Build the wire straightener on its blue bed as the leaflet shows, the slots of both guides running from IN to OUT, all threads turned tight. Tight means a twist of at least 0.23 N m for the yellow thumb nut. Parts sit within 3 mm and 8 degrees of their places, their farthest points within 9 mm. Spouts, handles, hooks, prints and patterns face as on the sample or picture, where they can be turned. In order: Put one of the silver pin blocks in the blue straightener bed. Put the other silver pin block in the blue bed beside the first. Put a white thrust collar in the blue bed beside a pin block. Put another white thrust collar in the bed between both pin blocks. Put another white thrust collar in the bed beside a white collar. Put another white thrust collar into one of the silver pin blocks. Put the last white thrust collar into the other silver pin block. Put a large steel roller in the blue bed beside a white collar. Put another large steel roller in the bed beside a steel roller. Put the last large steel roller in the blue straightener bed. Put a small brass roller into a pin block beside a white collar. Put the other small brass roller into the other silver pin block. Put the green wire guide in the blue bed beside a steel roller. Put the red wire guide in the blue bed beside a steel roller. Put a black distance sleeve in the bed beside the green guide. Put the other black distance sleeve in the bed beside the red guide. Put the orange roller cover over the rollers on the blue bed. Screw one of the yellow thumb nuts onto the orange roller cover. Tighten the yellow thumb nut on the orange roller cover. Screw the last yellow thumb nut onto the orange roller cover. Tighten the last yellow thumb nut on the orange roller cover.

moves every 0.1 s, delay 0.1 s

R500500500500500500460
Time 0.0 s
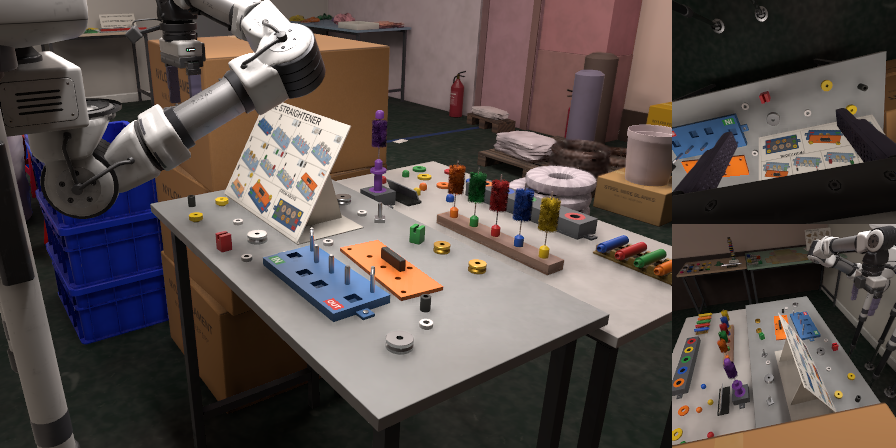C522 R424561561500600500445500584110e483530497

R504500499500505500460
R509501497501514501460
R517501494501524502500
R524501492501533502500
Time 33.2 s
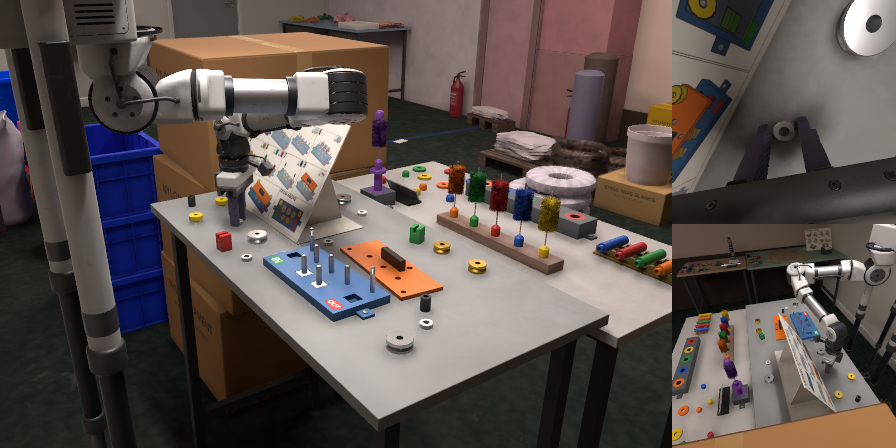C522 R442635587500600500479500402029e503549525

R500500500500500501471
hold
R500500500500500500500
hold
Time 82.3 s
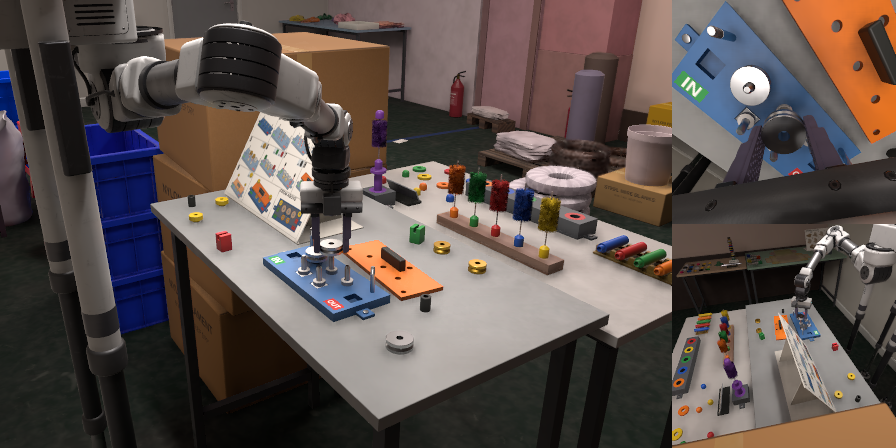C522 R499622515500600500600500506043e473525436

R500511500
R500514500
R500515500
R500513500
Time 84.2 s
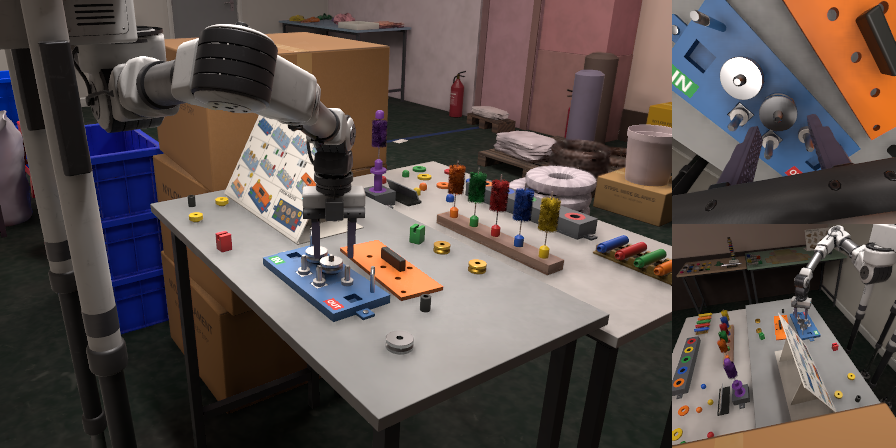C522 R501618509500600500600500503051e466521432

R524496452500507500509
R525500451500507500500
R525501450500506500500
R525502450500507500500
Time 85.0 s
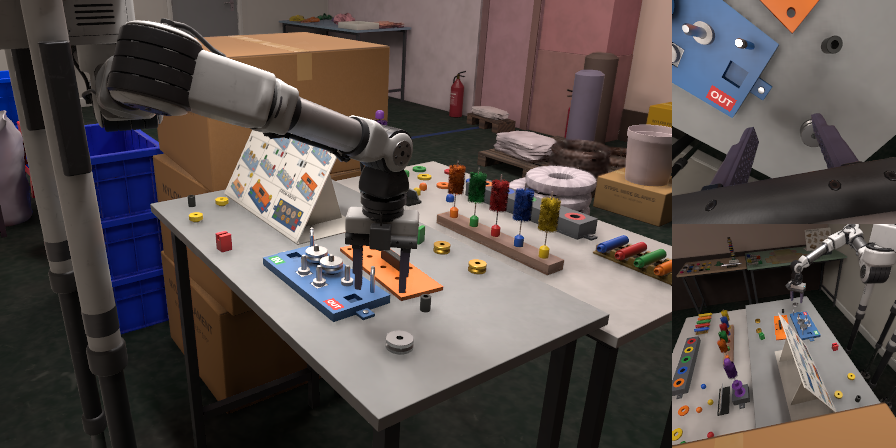C522 R522618468500600500599500484060e451524423

R513523474500503499500
R507522487
R503515496
R501507500
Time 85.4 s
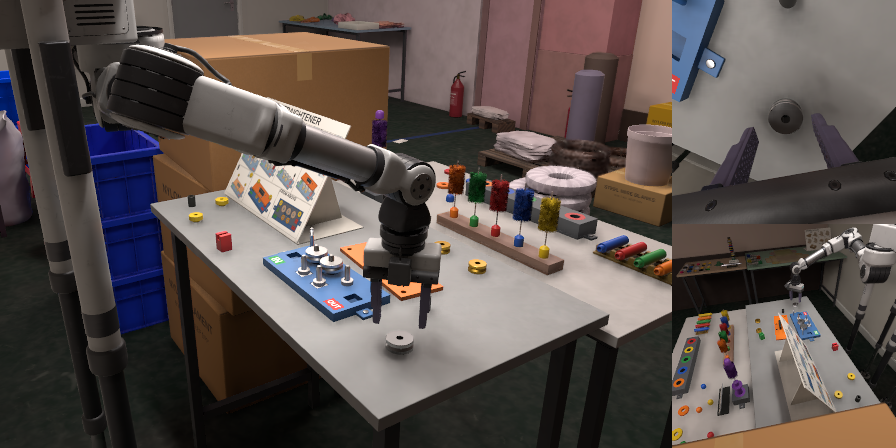C522 R526627459500600500598500480060e452530422

R500501500500501500500
hold
hold
R500507500
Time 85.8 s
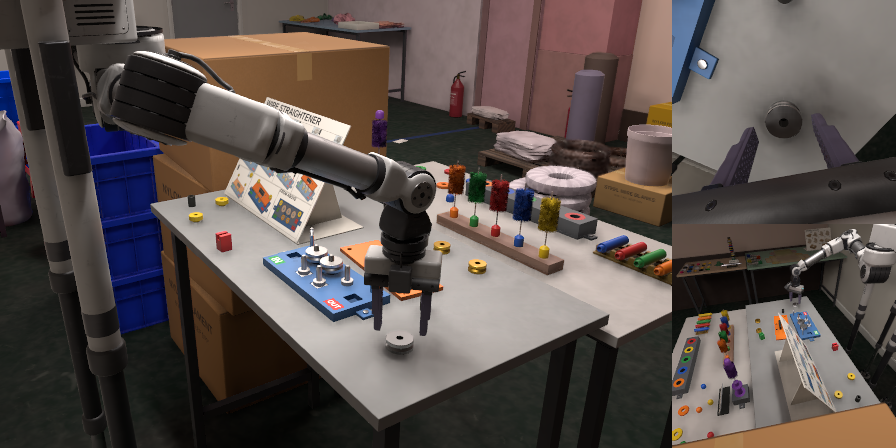C522 R526628459500600500598500479060e452530422

R500513500
R500516500
R500515500500500500490
R500510500
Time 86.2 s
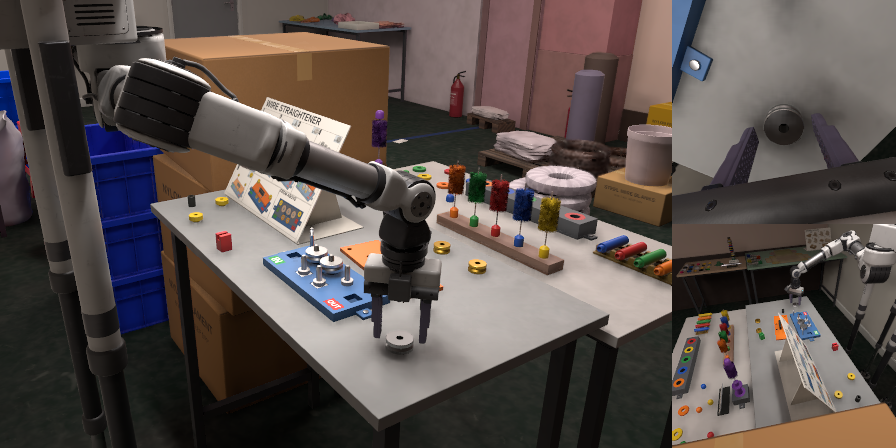C522 R526633459500600500598500479060e453534422

R500505500
hold
hold
R500500500500500500460
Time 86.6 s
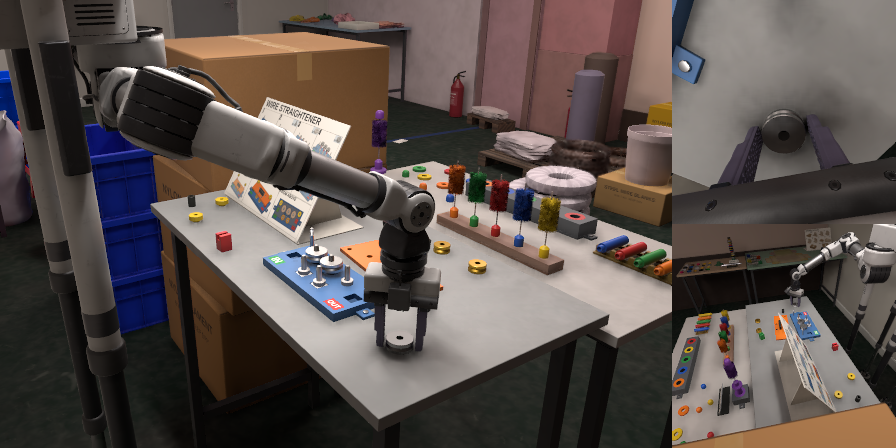C522 R526635459500600500598500479050e453535422

R500500500500500500460
R500500500500500500490
R500500500500500500490
R500499500500500500490
R499490501
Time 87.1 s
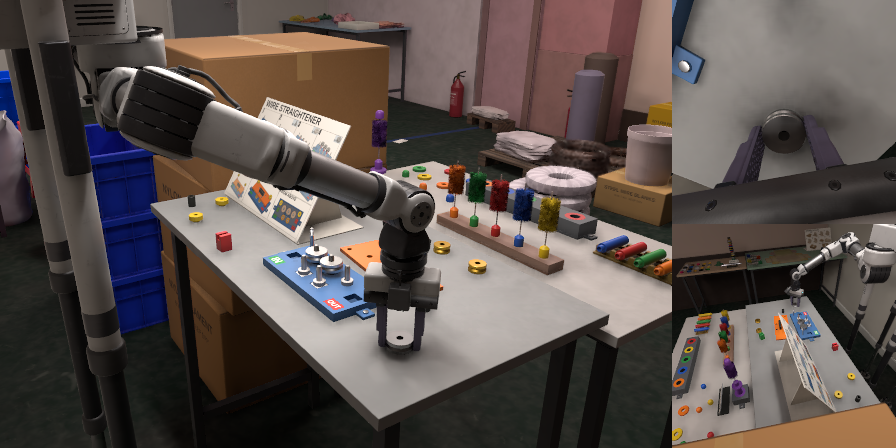C522 R526635459500600500598500479044e453535422

R498479504e495490499
R494469513
R489465524
R484470534
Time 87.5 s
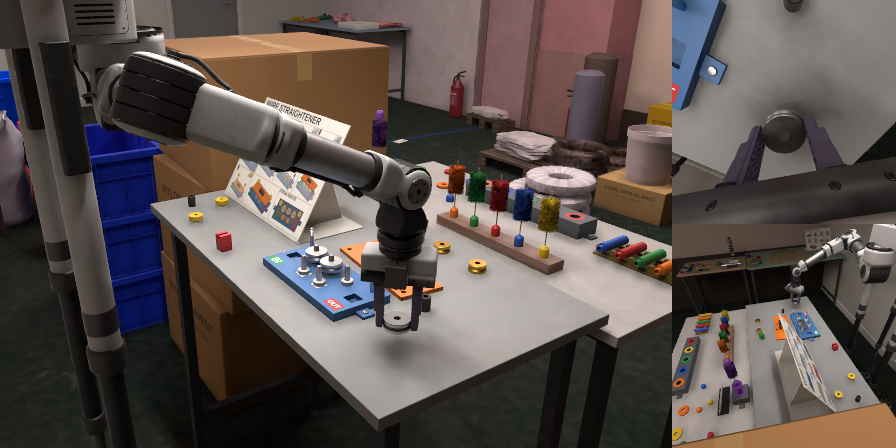C522 R524624464500600500598500479044e451528422

R481477542
R479482547
R478484547
R478485547
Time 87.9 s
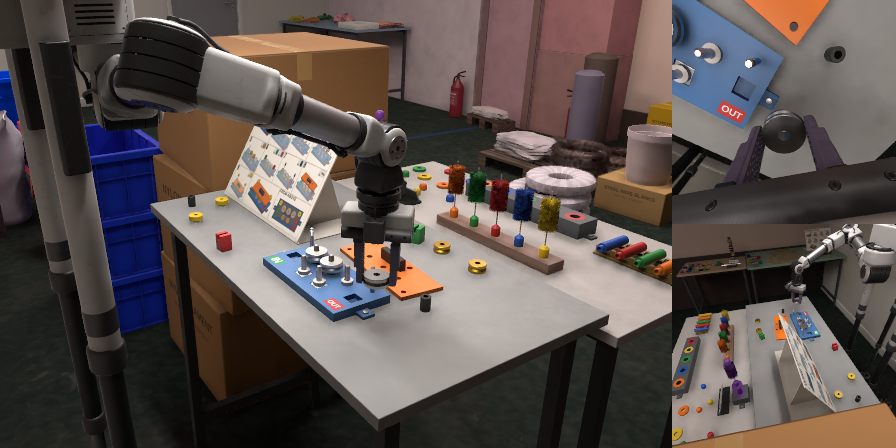C522 R516615483500600500598500479044e454520425

R479487547
R480495544
R483504538
R489511524
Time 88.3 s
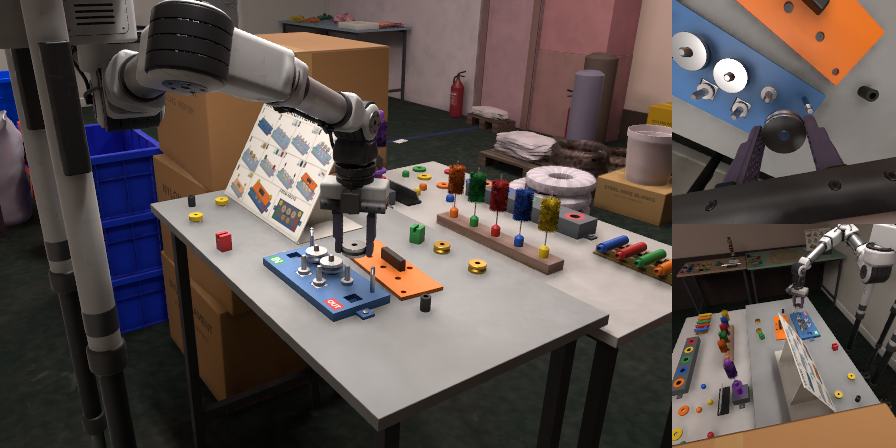C522 R507613501500600500598500479044e462518431

R495514511
R499510503500500500500
hold
hold
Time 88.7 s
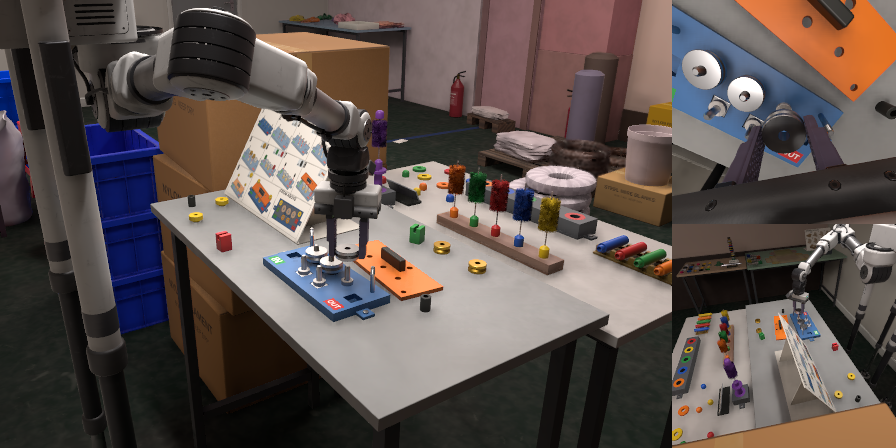C522 R506617504500600500598500479044e465520432

hold
R500506499
R500513499500499500500
R500513500
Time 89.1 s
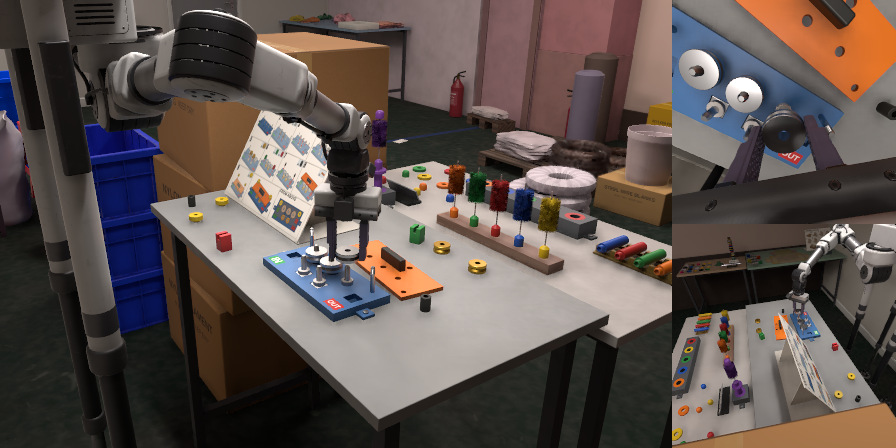C522 R506620504500600500598500480044e466522432

R500509500
R500511500
R500514500e504512500
R500515500e504513500
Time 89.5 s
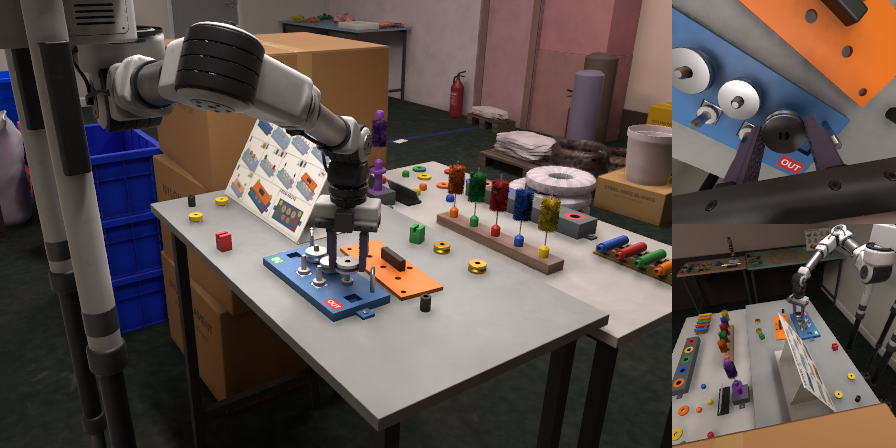C522 R506625504500600500598500480044e467525432

R500513500
R500508500
hold
hold
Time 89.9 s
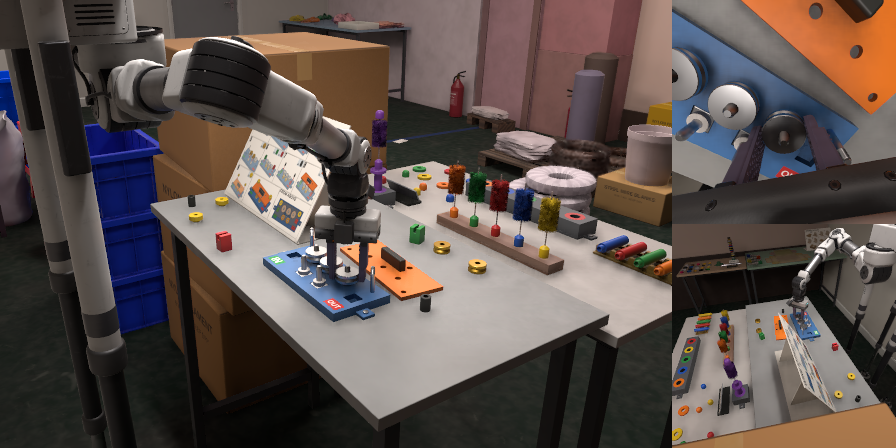C522 R506629504500600500598500480044e468528432

R500501500500500500510
R500501500500500500508
hold
hold
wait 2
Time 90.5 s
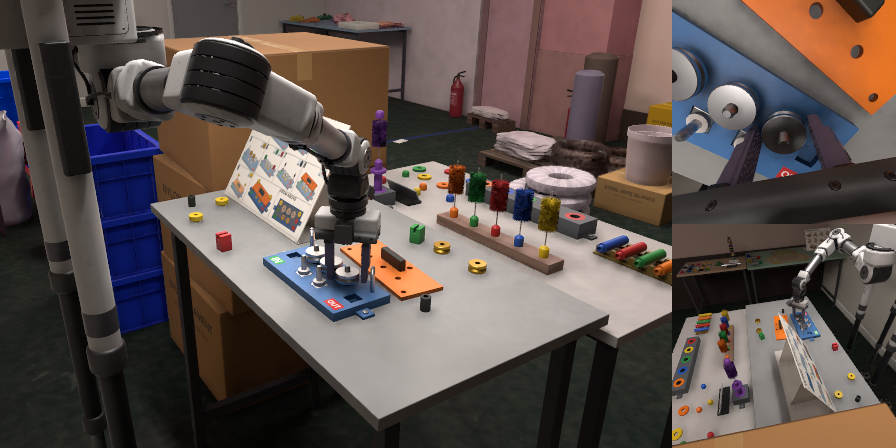C522 R506629504500600500598500480052e468528432

R500494500
R500484500
R503475501500501500500
R509468503500502500500
